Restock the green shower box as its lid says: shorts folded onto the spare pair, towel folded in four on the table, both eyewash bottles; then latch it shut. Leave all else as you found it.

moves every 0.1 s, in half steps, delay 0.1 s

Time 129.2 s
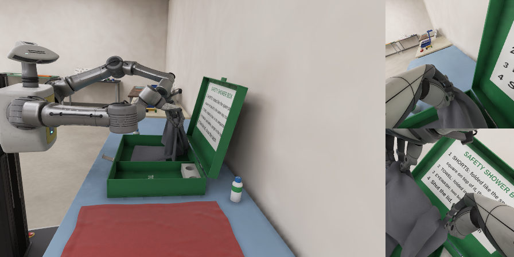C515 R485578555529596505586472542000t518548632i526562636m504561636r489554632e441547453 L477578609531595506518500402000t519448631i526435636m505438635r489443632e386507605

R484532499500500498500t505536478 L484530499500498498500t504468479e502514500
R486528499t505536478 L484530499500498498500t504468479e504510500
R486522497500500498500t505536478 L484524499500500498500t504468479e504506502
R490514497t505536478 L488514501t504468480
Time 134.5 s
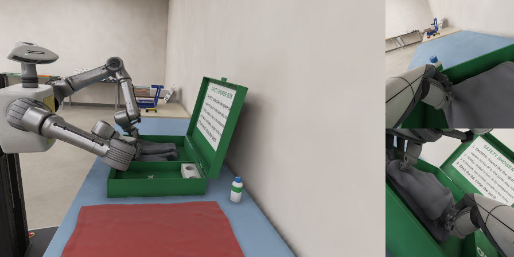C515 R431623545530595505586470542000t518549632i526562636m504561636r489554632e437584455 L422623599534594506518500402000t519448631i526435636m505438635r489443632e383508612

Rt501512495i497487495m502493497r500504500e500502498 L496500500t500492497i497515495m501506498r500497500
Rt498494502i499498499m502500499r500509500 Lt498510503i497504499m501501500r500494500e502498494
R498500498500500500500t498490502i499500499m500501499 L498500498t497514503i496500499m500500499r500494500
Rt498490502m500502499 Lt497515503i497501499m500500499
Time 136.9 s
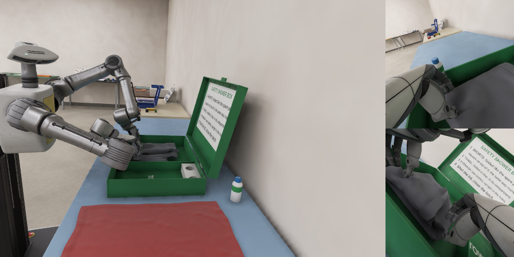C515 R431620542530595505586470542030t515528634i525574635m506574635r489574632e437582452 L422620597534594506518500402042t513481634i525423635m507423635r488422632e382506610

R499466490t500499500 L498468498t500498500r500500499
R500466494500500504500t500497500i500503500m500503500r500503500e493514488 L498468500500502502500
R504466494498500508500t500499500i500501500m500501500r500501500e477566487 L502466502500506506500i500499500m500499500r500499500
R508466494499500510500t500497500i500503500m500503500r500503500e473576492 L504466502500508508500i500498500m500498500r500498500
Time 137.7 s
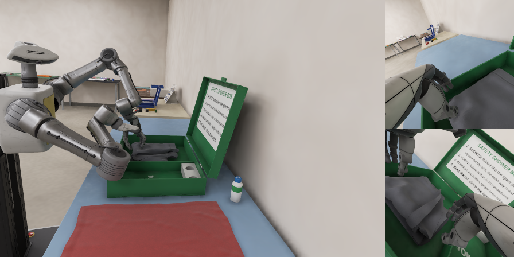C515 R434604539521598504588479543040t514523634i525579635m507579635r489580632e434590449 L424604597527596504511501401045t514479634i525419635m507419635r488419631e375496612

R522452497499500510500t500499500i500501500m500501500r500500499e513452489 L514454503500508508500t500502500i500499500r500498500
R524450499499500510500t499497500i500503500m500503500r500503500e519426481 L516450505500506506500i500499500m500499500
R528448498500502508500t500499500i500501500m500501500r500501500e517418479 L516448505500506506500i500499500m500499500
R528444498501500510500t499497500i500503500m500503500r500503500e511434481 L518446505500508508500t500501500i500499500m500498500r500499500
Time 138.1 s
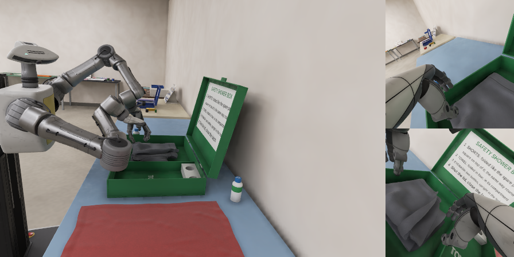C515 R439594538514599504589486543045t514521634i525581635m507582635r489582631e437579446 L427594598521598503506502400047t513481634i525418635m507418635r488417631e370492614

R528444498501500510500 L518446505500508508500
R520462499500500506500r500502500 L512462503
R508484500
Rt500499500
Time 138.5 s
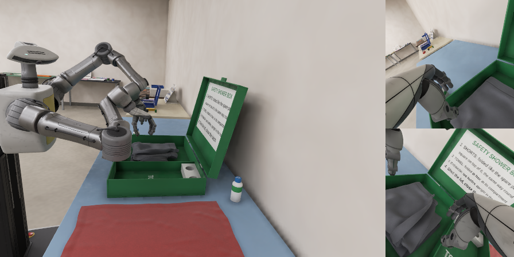C515 R444585538508600504590491543049t513519634i525584635m507584635r489584631e438568444 L431585599517599503501503400049t513482634i525417635m507416635r488416631e366489615

hold
L498498502500502500500
R505502522496502500500t500497500i500503500m500502500r500503500e507480520 L499486520500508502500
R517506551494504500500t500499500i500501500m500501500r500501500e513468549 L501472544500514504500
R524508567494504500500t499496500i500504500m500504500r500504500e514476561 L499466560500518506500
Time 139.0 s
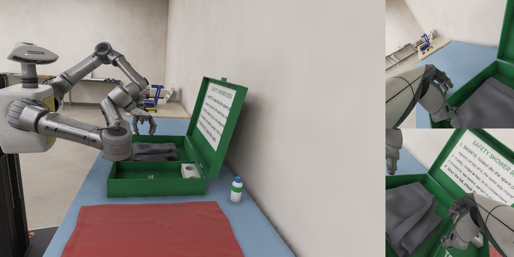C515 R445586539508600503590492542051t513517634i525584635m507584635r489585631e439566445 L431584600516599503499503400049t513482634i525417635m507416635r488416631e365488617

R522510567494504500500t500499500i500501500m500501500r500501500 L498464564500520506500e458494540
R522514561492504500500t499496500i500504500m500504500r500504500 L499462560500520506500
R521514557494504500500t500499500i500501500m500501500r500501500 L499460556500520506500
R519520555494504500500t499496500i500504500m500504500r500504500 L499466554502520506500
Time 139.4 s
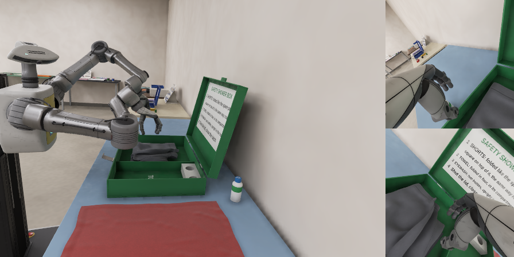C515 R451588553507600497592495540056t513515634i525587635m507587635r489588631e441562459 L431577613512599501484502401049t513482634i525417635m507416635r488416631e355486626

R519520551494504500500t500499500i500501500m500501500r500501500 L501466552502520506500
R517522547494504500500t499496500i500504500m500504500r500504500 L501468548500520506500
R515522543494504500500t500499500i500501500m500501500r500501500 L501472544500518506500
R512526539494504500500t499496500i500504500m500504500r500504500 L500476536502518506500
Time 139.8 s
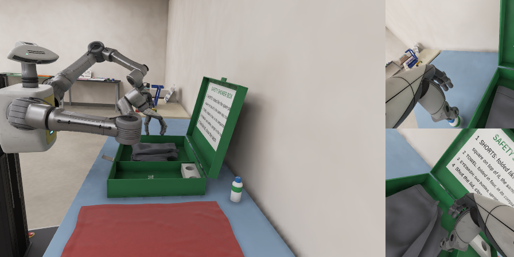C515 R455593564505599491593498537062t512512634i525590635m507590635r489591631e441562472 L432570624507600500469502405049t513482634i525417635m507416635r488416631e346487634

R512526535494504500500t500499500i500501500m500501500r500501500 L502478528502520506500
R512526531494506500500t499495500i500504500m500504500r500504500 L503484520500520506500
R510526527494506498500t500498500i500501500m500501500r500501500 L503488512500520506500
R505530522496504498500t499495499i500504500m500505500r500504500 L502494506500516504500
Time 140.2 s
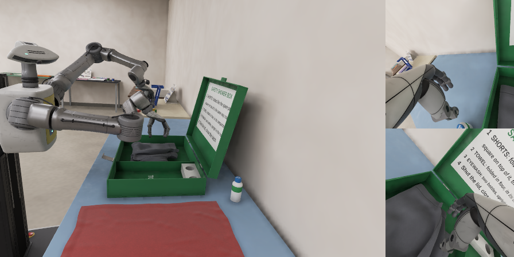C515 R458598572503599486594502533068t512509634i525593635m507593635r489594632e440564482 L432566631502600500456501410049t513482634i525417635m507416635r488416631e341489638

R503532516498502500500t499494499i500507500m500507500r500507500 L502496500500510502500
R503538514t499492500i500509500m500509500r500509500 L504498498500506500500
R503546512500500500500t499494500 L504498496500506498500
R503552512 L502498498500508498500
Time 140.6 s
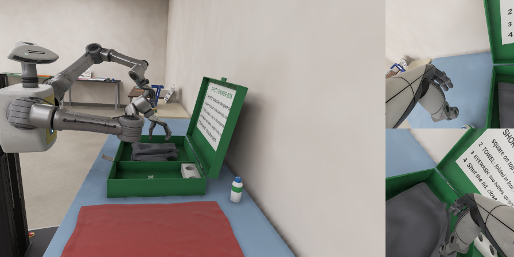C515 R459606576503598483595503531083t511502634i525601636m507601635r489601632e438567488 L433565633500600500448500415049t513482634i525417635m507416635r488416631e340490640

R501554510e493528510 L500498500500508500500
R502552508e494522504 L502498498500506500500
R502544506 L504498496500506500500
R500530502 L502496496502508500500
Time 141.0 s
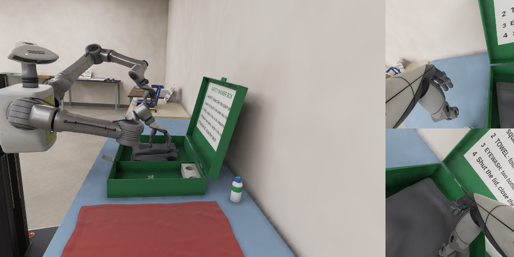C515 R460616579503598482595503531089t510499634i525604635m507604635r489604632e437572490 L433566633500600500444499417049t513482634i525417635m507416635r488416631e340491641

R498516498 L502496498502508500500
R499506490 L502496498500506500500e504500498
R503502482 L502498498500506500500
R504500472 L502498496500506498500
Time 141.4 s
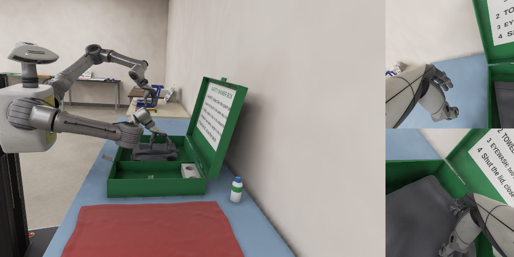C515 R460622579503598483595503531089t510499634i525604635m507604635r489604632e436575490 L434565633500600500439500421049t513482634i525417635m507416635r488416631e339491641

R504500466 L500498498500508500500
R506498462 L500498498500508500500
R506498460 L502498498500506500500
R506498458 L502498498500506500500
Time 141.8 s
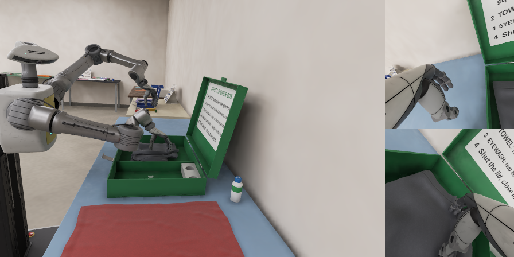C515 R462623573503598483595502531089t510499634i525604635m507604635r489604632e438576483 L435565633500600500435500424049t513482634i525417635m507416635r488416631e338491642

R506500458 L502498498500506498500
R506500462 L500498498500508498500
R506498464 L500498498500508500500
R506496464e504492470 L500498498500506500500
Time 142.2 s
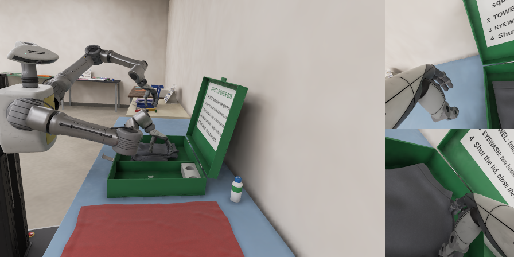C515 R463623564503598483595502531089t510499634i525604635m507604635r489604632e439577475 L436566633500600500431500427049t513482634i525417635m507416635r488416631e338492643

R506498462 L502498498500506500500
R506498462 L502498498500508500500
R504498464 L500498498500508500500
R504498466 L500498498500506500500
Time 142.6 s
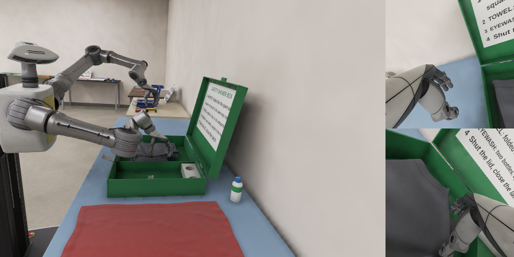C515 R465623557503598483595502531089t510499634i525604635m507604635r489604632e439576468 L436566633500600500427500431049t513482634i525417635m507416635r488416631e337493644

R504496468 L500496498500506500500
R504496470 L500496498500506500500
R503494476t500501500i500499500m500499500 L500498498500508500500
R503486482t500502500r500496500 L500498498500508498500
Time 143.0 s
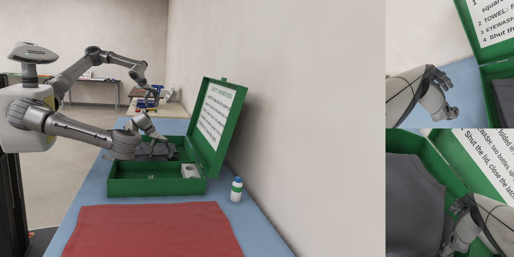C515 R466622550503598483595502531089t510499634i525604635m507604635r489604632e439576461 L437565633500600500424500435049t513482634i525417635m507416635r488416631e337494645

R501474488t500509501i499496501m500497500r500494500 L500498498500506498500
R501462488t500502500i500498500r500499500 L500498498500506500500
R503452488t500504500i500498500r500498500e506470494 L498498498500508500500
R503448488502500500500t500516500i500491500m500495500r500498500e505466490 L498498498500508500500
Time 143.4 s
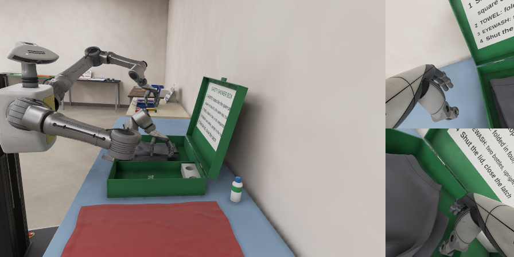C515 R466617547503598483595502531081t511504634i525601636m507601635r489600632e440573458 L437565633500600500421500439049t513482634i525417635m507416635r488416631e336495646

R501444488504498500500t500501500i500500499m500498500r500498500 L498498500500506500500
R503442484508498502500t500500499i500498499m500495500r500496500 L500498500500506500500
R505440482512498503500t499496499i500498499m500495500r500495500 L500498498500506500500
R507436482512498503500t500502499i500494500 L500498496500506500500
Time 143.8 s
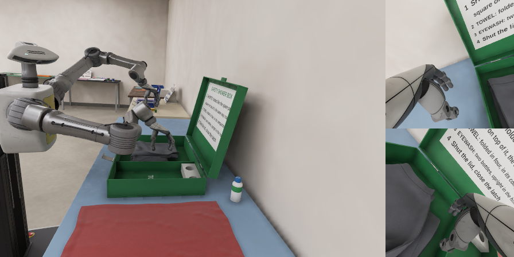C515 R467606545503599486595502532073t512508634i525598635m507598635r489598632e440566454 L437565633500600500418500443049t513482634i525417635m507416635r488416631e335496647

R507432480512498503500t500505500m500499500r500495500 L498498496500508500500
R505426480514498503500t501519499i500489500m500495500r500495500 L498498498500508498500
R505424480514498503500t500502500i500497500m500498500r500499500 L498498498500506498500
R503448486508498502500t500501500i500498500r500498500 L498496498500504500500
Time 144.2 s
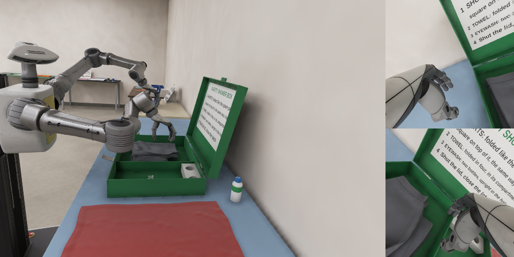C515 R469592541501600496594500534061t513514634i525590635m507593635r489591632e440561447 L437566633500600500415500448049t513482634i525417635m507416635r488416631e334497648

R500478494t499493500i500502500m500498500
hold
hold
hold
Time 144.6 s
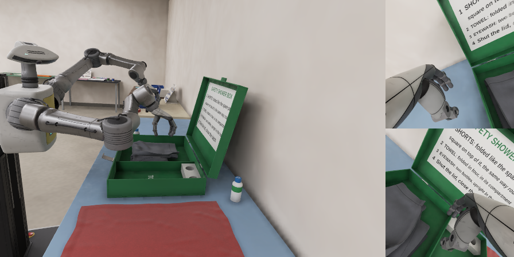C515 R469585540500600500594500535059t513514634i525588635m507590635r489590632e439558444 L437565633500600500414500449049t513482634i525417635m507416635r488416631e334497649

hold
R498498496
L498498496
hold
hold
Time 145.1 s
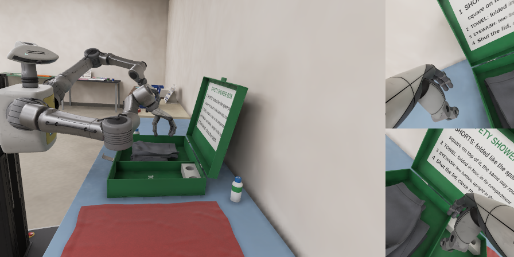C515 R469585540500600500594500535060t512513634i525588635m507589635r489590632e439558444 L437565633500600500414500449049t513482634i525417635m507416635r488416631e334497649

hold
R473506516498502500500t500501500r500498500e505496522
R446516533494502498500t500507500i500497500m500498500r500496500 Le506498496
R436520540492502496500t500502500i500499500m500499500r500499500
R438518540492504498500t501504500i500496500m500496500r500497500
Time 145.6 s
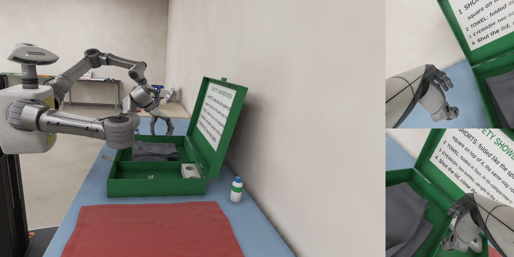C515 R466587542500600499594500534059t513513634i525588635m507589635r489589632e440558448 L437565633500600500414500449049t513482634i525417635m507416635r488416631e334497648

R440524538492504500500t500505500i500497500m500498500r500497500e506506562
R444524535492502498500t501515498i499491499m500496499r500495500e505478554 Le506502500
R450524531492502498500t500501500i500499500m500498500r500498500e505456548
R454526529492504498500t500499500i500497500m500495500r500496500e501450550
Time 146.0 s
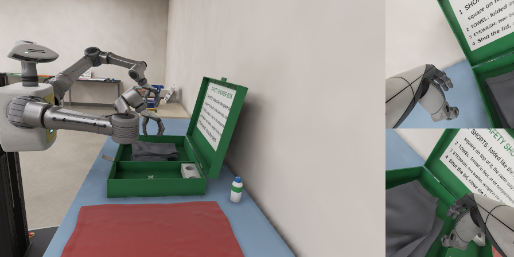C515 R453591550502600493595501531049t514520634i525584635m507586635r489585632e442556460 L437565633500600500414500449049t513482634i525417635m507416635r488416631e334495648

R458522528494504498500i501499501e499454550
R459526526492502498500t500505500i500497500m500499500r500496500e497468552
R465526524492502498500t500499500i500500501m500499500r500498500e497486550
R471528520492504498500t500502501i500498500m500496500r500497500e495486548
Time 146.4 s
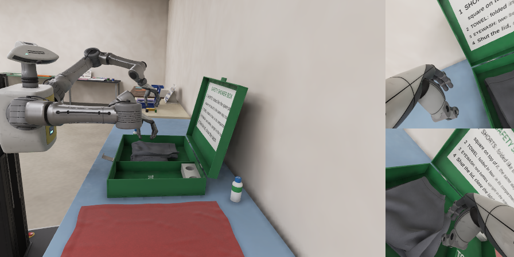C515 R443598557503599486596501529042t514522633i525580635m507581635r489580632e442547471 L437565633500600500414500449049t513482634i525417635m507416635r488416631e334496648

R477530517494504498500t500501501i500497500e493480547
R481530515494502498500i500496499m500495500r500497500e492478541
R485534513t501509498i500493499m500498499e494496532
R489538511t500501500i500499500m500499500
